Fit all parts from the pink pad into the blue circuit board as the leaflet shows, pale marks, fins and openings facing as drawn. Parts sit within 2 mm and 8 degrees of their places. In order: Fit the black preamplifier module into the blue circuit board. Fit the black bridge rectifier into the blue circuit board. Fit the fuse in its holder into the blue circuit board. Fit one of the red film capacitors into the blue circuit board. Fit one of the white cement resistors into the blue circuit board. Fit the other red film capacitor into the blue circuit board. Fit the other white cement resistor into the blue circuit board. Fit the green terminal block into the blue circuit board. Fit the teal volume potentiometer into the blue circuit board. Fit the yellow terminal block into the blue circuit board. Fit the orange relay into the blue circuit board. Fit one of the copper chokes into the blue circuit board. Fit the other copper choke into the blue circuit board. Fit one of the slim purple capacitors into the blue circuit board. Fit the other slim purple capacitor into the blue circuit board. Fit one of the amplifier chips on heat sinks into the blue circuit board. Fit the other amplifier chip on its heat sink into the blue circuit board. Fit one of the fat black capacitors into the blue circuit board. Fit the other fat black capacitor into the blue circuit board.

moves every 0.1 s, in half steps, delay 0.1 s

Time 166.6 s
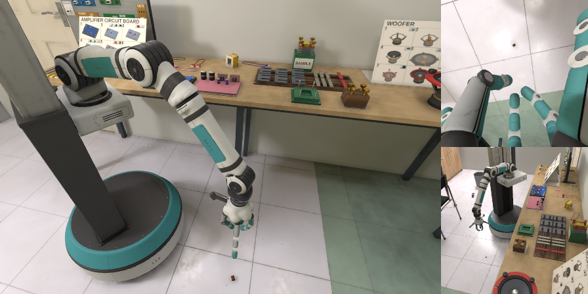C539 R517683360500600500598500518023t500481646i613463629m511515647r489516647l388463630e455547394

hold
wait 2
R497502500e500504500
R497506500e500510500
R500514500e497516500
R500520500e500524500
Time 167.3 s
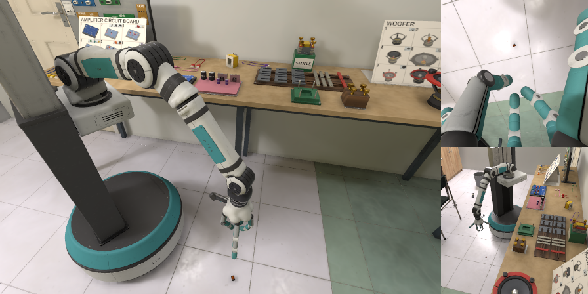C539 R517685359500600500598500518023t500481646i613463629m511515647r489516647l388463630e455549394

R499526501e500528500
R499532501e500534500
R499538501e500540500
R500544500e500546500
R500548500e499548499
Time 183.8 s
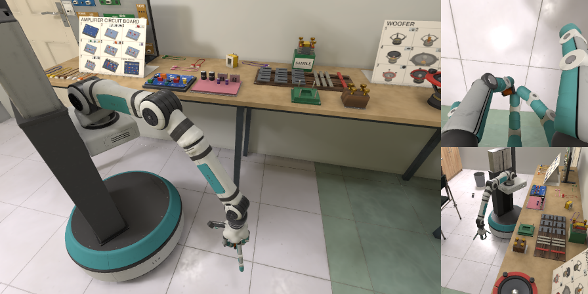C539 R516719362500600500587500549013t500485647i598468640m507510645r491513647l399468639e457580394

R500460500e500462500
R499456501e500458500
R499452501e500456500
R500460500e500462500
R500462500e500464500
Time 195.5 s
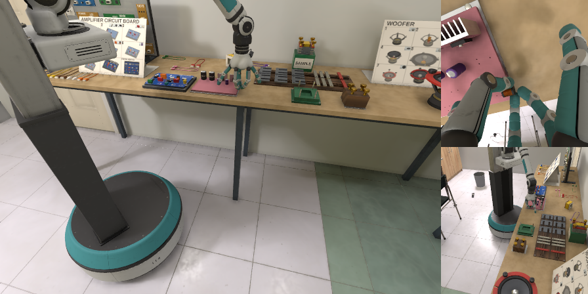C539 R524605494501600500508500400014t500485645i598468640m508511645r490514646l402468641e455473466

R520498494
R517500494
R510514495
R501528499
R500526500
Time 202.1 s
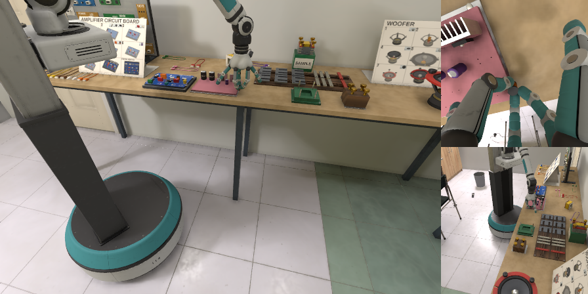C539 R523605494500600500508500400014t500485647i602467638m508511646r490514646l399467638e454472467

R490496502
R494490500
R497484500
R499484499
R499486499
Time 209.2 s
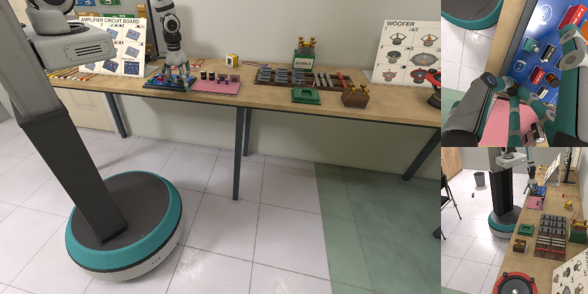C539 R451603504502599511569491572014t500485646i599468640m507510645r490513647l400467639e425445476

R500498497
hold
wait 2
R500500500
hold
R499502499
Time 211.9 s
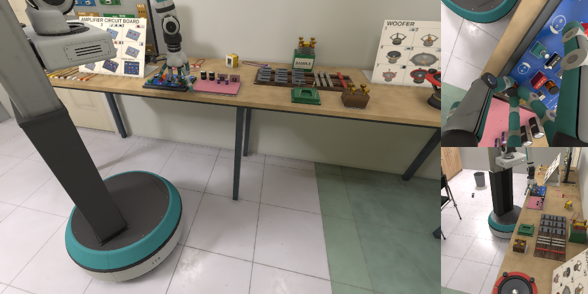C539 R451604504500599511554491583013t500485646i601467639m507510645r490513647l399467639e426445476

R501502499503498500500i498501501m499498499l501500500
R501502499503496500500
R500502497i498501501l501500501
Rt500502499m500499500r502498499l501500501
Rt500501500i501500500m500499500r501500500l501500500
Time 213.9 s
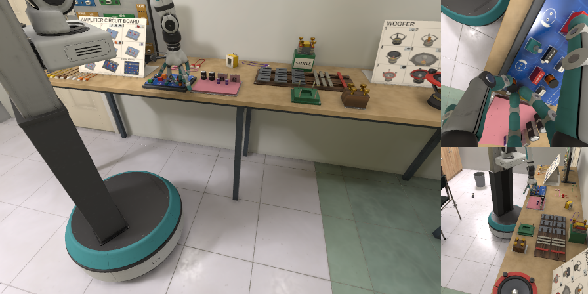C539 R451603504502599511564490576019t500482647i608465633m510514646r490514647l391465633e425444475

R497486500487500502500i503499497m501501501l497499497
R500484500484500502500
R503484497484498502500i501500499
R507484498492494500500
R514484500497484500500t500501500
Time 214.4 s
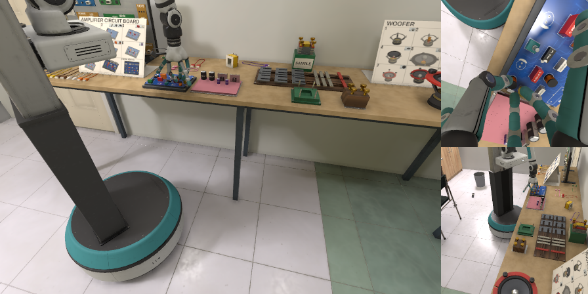C539 R452599504500600500562500578020t500482647i613464629m510515647r490514647l388463629e422443476

R534488502500466500500
R555494506500446500500
R572500508500426500500
R582500509500414500500
R587498510500410500500
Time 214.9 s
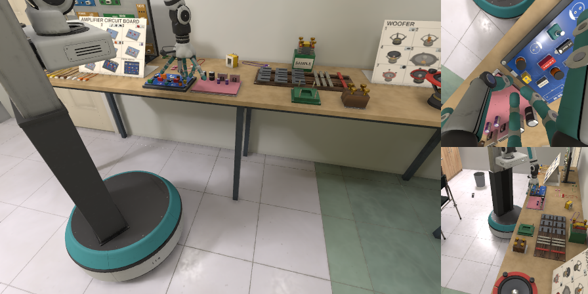C539 R467598506500600500512500599019t500483647i613464629m510515647r490514647l388463629e428446475

R588498512500408500500
R589498510499408499500
R589498510500406497500
R588498512501406499500
R589498510500406500500
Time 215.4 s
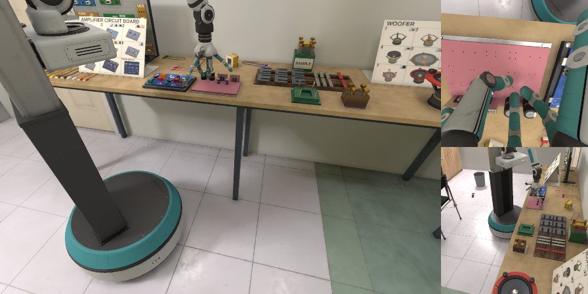C539 R491597510500600500433500574019t500483647i613464629m510514647r490514647l388463629e438455475

R584498510500412500500
R570504508501426499500
R550508506501446499500
R527512503500470497500
R508514500500488497500
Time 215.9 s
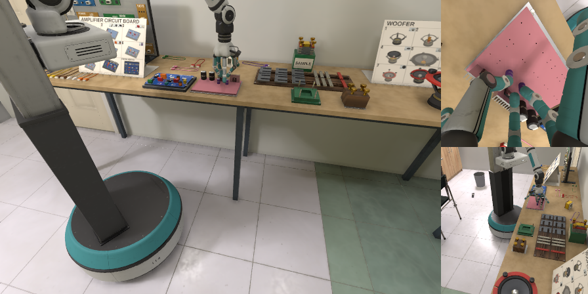C539 R508599512500600500403500524019t500483647i613464629m510515647r490514647l388463629e445465475

R501510499
R500502497500500500500
hold
R499498499
hold
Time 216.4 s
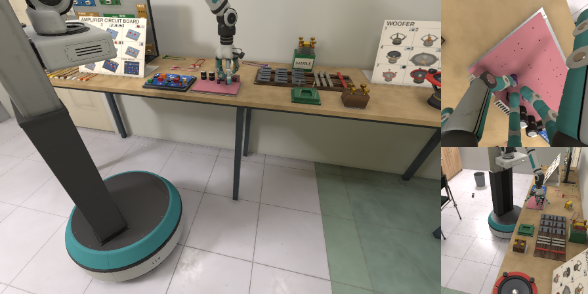C539 R508601512501600500403501522019t500483647i613464629m510515647r490514647l388463629e446466476

hold
R501508499
R501516499
R501518499500502500500
R500514500t500502500m499498500r501498500
R500508500t500505500m497495500r503495500
R499502499t500506500
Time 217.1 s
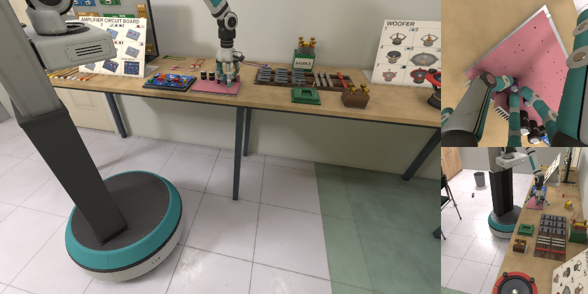C539 R508605512500600499403500523018t500484647i613464629m510514647r490514647l388463629e447469477

Rt500506500m496495500r504495500
Rt500503498m498498498r502498498
Rt500505496i495501504m497496496r503496496l504501504
R499502499i494502505l506502505
R499498499i494502505r503497497
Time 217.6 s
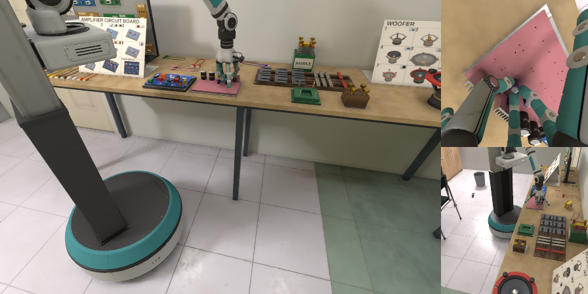C539 R508605512500600499403501523012t500486647i609465632m509511647r492511647l390464632e447469477

R499492499i494502505m497497498r503497498l506502505
R499484499i494502505l506502505
R499476499i494502505l506502504
R500468497i494502504l505502504
R499456499
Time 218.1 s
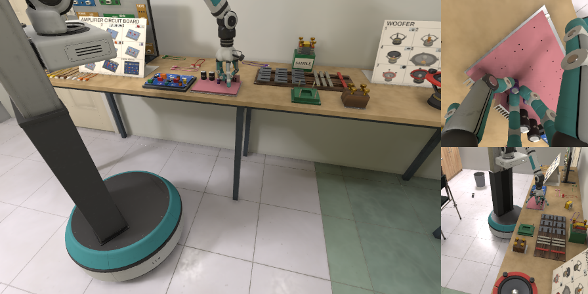C539 R508602512501600499403501523013t500486647i602467638m509512647r492511647l398467638e446466476

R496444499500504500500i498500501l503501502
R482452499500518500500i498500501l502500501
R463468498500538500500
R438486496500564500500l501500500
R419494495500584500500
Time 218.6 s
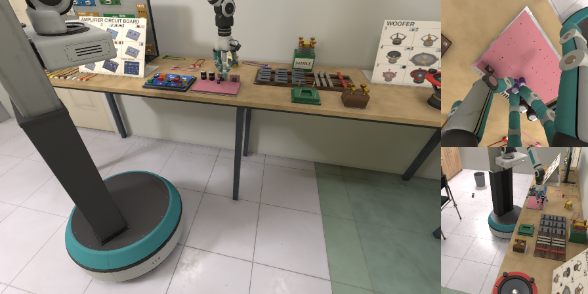C539 R503591512501600499410501543013t500486647i598468640m509512647r492511647l401468640e439456474

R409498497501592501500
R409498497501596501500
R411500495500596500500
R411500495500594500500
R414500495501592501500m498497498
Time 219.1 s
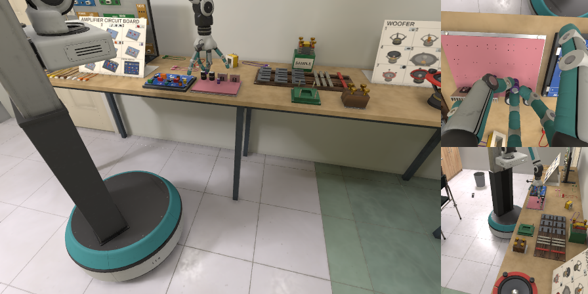C539 R479591511501600499474501596008t500489645i598468641m507510646r493510646l402468640e429446475

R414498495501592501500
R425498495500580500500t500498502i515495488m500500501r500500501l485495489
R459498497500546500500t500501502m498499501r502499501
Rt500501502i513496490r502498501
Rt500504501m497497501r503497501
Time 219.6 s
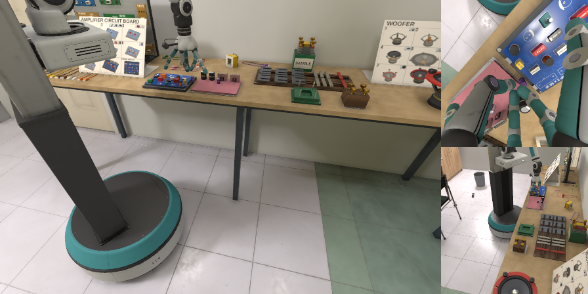C539 R462591511501600499536500593006t500490646i609464632m507509646r493509646l390464632e422442475

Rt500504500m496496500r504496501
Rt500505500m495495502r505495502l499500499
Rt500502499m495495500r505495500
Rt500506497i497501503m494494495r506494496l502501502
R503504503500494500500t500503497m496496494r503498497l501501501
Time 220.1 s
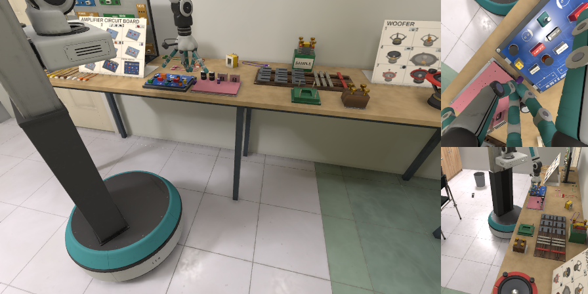C539 R462591511501600500536500593000t500494647i612463629m507505650r494505651l389464631e422442475

R509512511501484501500t500496499i499501501m500504497r500504496l499500499
R515518519501476501500t500486501i501500499m507513501r495510498
R518522522500472500500t500483501m506511499r492513499l496499496
R516522521500474500500i504499496m505509499r493511499
R512518517500478500500t500495500r496506499
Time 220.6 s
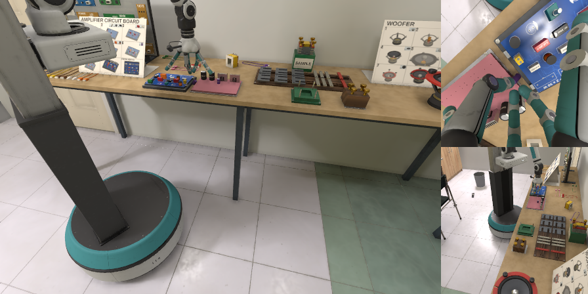C539 R466596516500600500518500598021t500481647i610464632m511515648r489514648l390464632e426447479

R507510510500486500500
R503502503501494499500
hold
R500498497
hold
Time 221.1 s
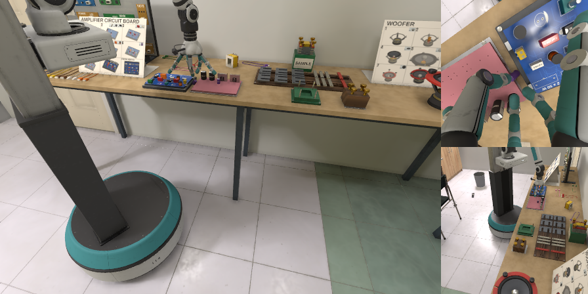C539 R467598518501600500509500600028t500478647i611464631m513517647r487518647l390464632e427449481

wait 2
R501498499
hold
R500500497
hold
R500498497
R500498497500502500500t500503500i502499498m499499500r501499500l497499497
R503504497500522500500t500502500
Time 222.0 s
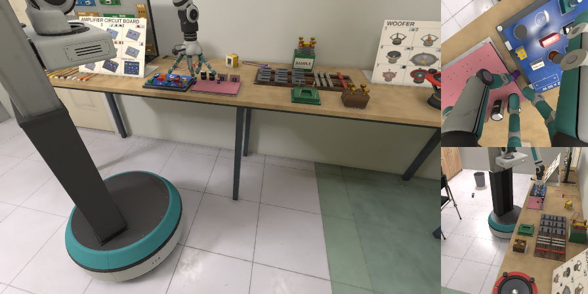C539 R467598518501600500510500600028t500478647i611464631m513517647r487518647l390464632e427449481

R505510494501544501500t500508496i501500499m496495497r504494497l499499499
R507514493501560501500t500502500i502499498m499499500r501499500l498499498
R507514493500566500500t500503499m499498499r501498499
R505514494500562500500t500507496i499500500m496495497r504495497l501500500
R504512496500552500500t500499501i501500499m500500501r500500501l498499498
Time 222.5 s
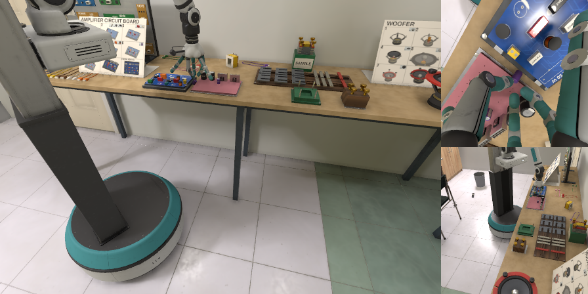C539 R469602517500600500558500582017t500485645i612464630m510514645r490514645l389464631e430452481

R504506496500532500500t500501500m499500500r501500500
R503500497500514500500t500504498i501500499m498497498r502497498l499500499
R500498497t500497501i504499496m501501501r499501501l498500498
hold
Rt500494503i504499496l498499498
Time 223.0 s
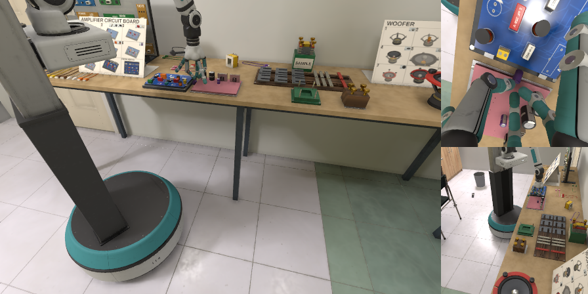C539 R470603516500600500570500572014t500486644i609465633m509512645r491512645l389464631e430453482

hold
R500500497i504498496
R499510499
R500518500
R500520500
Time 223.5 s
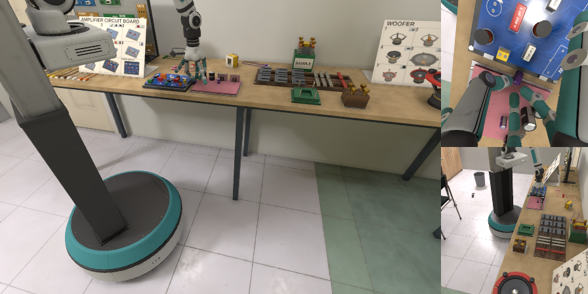C539 R469605517500600500569500572019t500482646i612463630m510514646r489514646l387463629e431454483

R500516497t500502500i501500499m499499500r501499500
R498510496t500505500m498497500r503497500
R500504497
Rt500502499m499499499r501499499
Rt500503497i499500501m498497498r501498498l504502504
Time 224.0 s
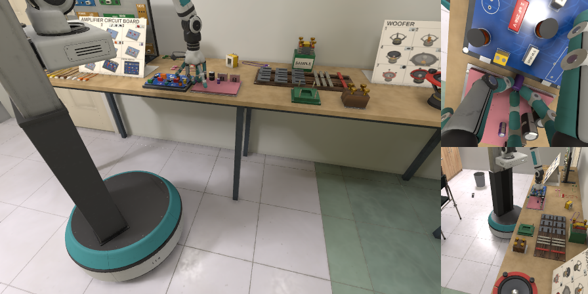C539 R469608516500600500569500572014t500485647i611464631m509513646r492512646l387463629e432456483

Ri497501503l506502505
Rt500504498i496501504m498496498r501498499l506502505
Ri496501504l506502505
Rt500503500i496501503l506502505
Rt500502500i499501501m498497499l504501503
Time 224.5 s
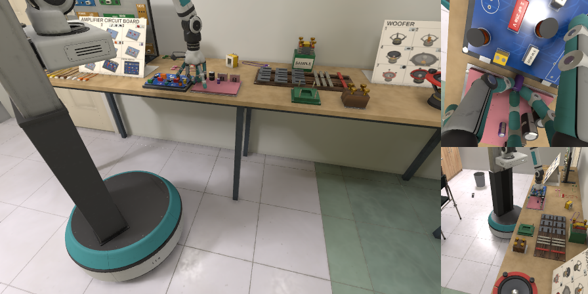C539 R470608516500600500569500572012t500486646i605466636m509513646r493510645l395466636e432456483

Rt500501500i501500499m499499500l500500499
Rt500500499i502499498m500501500r500501500l496499497
R501500499m500500499
Rt500500501i507498494m500499500r499502502l491497493
Rt500501500m500498499r499502501
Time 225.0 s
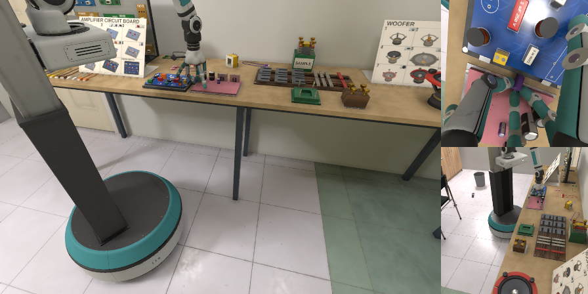C539 R470608517500600500569500572014t500485646i608465634m509514646r492511645l392465633e433456484

Rt500504498i501500499m498497498r500499499l499500499
Ri497501503m498497498l503501503
Rt500504498i495501504m497497499r501498499l505502505
R500498497i494502505m498496499l506502505
Rl504501503
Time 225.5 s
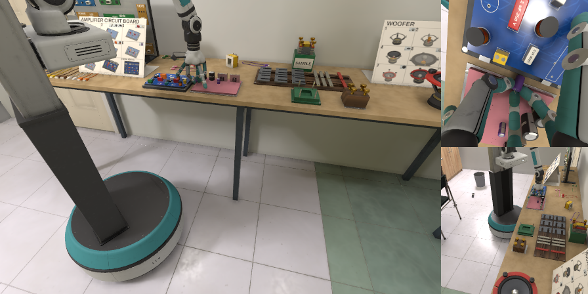C539 R470608517500600500569500572012t500487646i607465634m509514647r492510645l393465635e433456483

Ri495502504
Rm498496498
hold
hold
R503492497
R503482497
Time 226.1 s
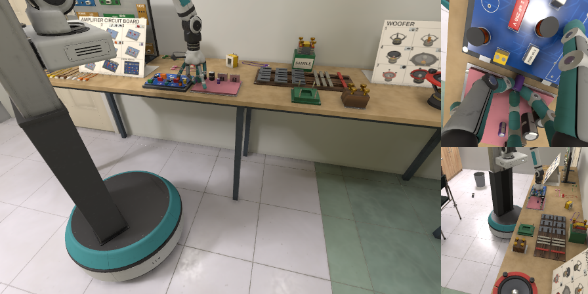C539 R470608516500600500569500572012t500487646i602467638m509513647r492510645l399467639e433456483

R504474496
R504470496
R503470497
R501470499500502500500
R507468493500512500500
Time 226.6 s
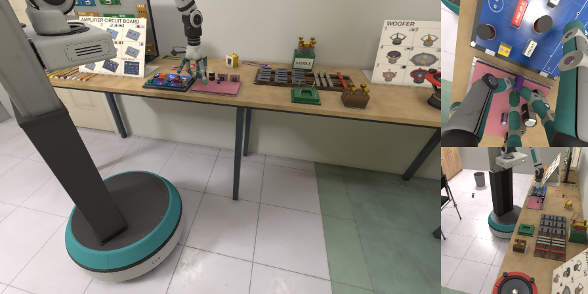C539 R471601516500600500570500572012t500487646i602467638m509513647r492510645l399467639e430451480

R517466488500528500500
R531476479500552500500
R545490473500574500500
R554498469500592500500
R560500466500602500500
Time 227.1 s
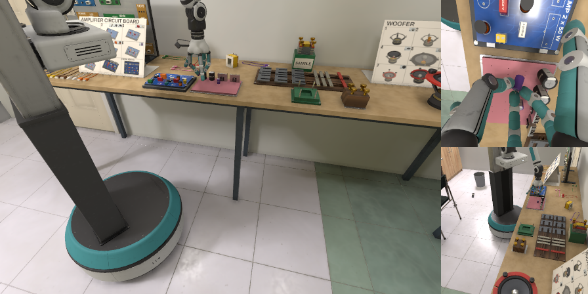C539 R479596512500600500594500534012t500487646i602467638m509513647r492510645l399467639e433450476

R563498463500606500500
R561498461501606499500
R563498463500606497500
R561498461500606500500
R561498464500606500500
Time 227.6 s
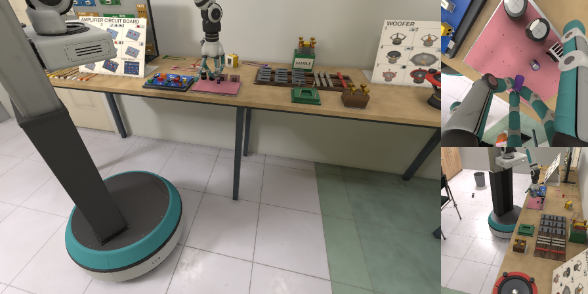C539 R496596502500600500580500440012t500487646i602467638m509513647r492510645l399467639e440454470

R561498464500606500500
R561500464500606500500
R560498463499606499500
R554500466499596499500
R546502472501582499500
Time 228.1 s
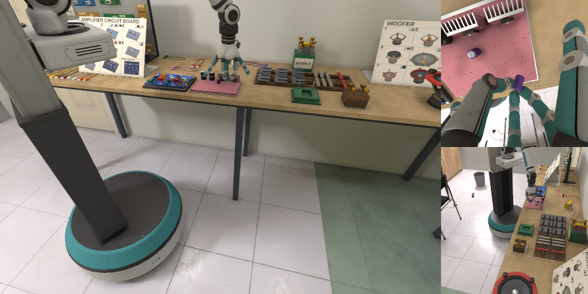C539 R512596493500600500495500400012t500487646i602467638m509513647r492510645l399467639e448460465

R533514479501560499500
R521526487499538499500
R508528494499518499500
R501520499
R499510499
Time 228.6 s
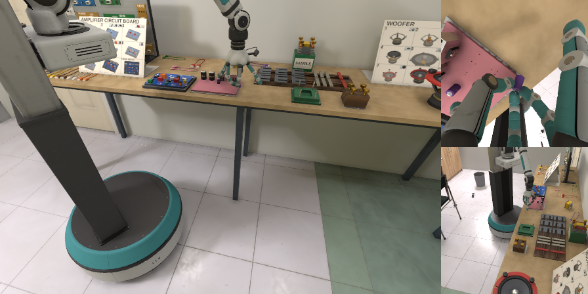C539 R519601489500600500456500410012t500487646i602467638m509513647r492510645l399467639e452466464

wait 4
R497498500
hold
R497498500
R497498500
hold
hold
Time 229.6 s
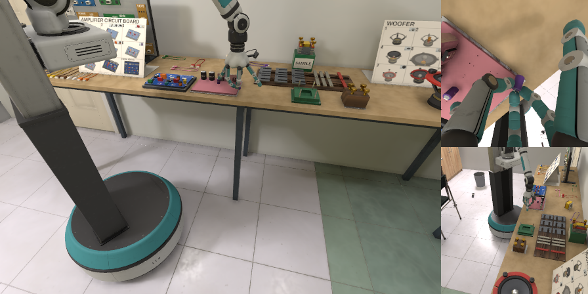C539 R519602489500600500456500410012t500487646i602467638m509513647r492510645l399467639e452466464

R499508501
R499518504
R497520503
R499514501
R494508500
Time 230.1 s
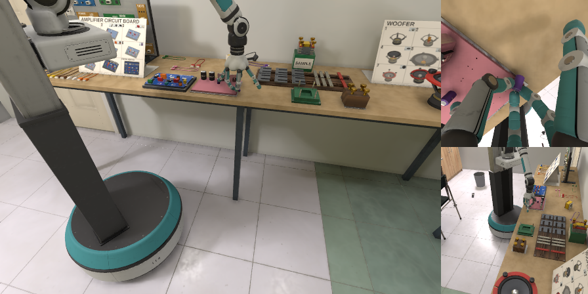C539 R519606490500600500456500410012t500487646i602467638m509513647r492510645l399467639e453469465

R493504499
R493500499
R494500500
R494500500
R496502499
